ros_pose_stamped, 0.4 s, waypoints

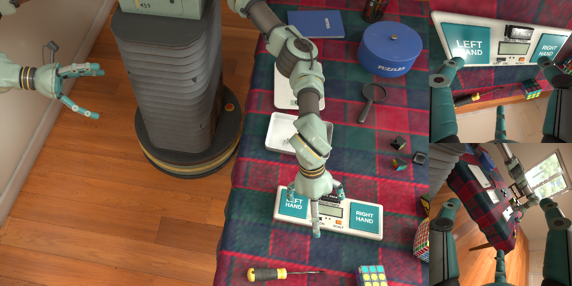R 480 -62 277, -23 94 -25, 86 32 39, 142, tips 0 -82 147, 71 41 147, -71 41 147. L 650 561 96, 22 24 -94, -57 82 7, 137, tips 0 78 147, 66 -38 147, -66 -38 147. Camera 1065 408 1045, -51 -13 -85, -19 98 -4
right_pose: {position: {x: 0.4802, y: -0.0620, z: 0.2770}, orientation: {x: -0.349, y: -0.710, z: -0.469, w: 0.393}}
right_gripper: {position: 0.1421}
right_thumb: {thumb_x: 0.0000, thumb_y: -0.0818, thumb_z: 0.1467}
right_index: {index_x: 0.0707, index_y: 0.0408, index_z: 0.1467}
right_middle: {middle_x: -0.0707, middle_y: 0.0408, middle_z: 0.1467}
left_pose: {position: {x: 0.6496, y: 0.5612, z: 0.0959}, orientation: {x: -0.288, y: 0.943, z: 0.083, w: 0.143}}
left_gripper: {position: 0.1373}
left_thumb: {thumb_x: 0.0000, thumb_y: 0.0775, thumb_z: 0.1467}
left_index: {index_x: 0.0659, index_y: -0.0381, index_z: 0.1465}
left_middle: {middle_x: -0.0661, middle_y: -0.0381, middle_z: 0.1468}

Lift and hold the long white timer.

right_pose: {position: {x: 0.4801, y: -0.0621, z: 0.2771}, orientation: {x: -0.349, y: -0.710, z: -0.469, w: 0.393}}
left_pose: {position: {x: 0.6149, y: 0.5132, z: 0.0743}, orientation: {x: -0.466, y: 0.884, z: 0.007, w: 0.029}}
left_gripper: {position: 0.1380}
left_thumb: {thumb_x: 0.0000, thumb_y: 0.0770, thumb_z: 0.1462}
left_index: {index_x: 0.0667, index_y: -0.0386, index_z: 0.1462}
left_middle: {middle_x: -0.0662, middle_y: -0.0390, middle_z: 0.1463}
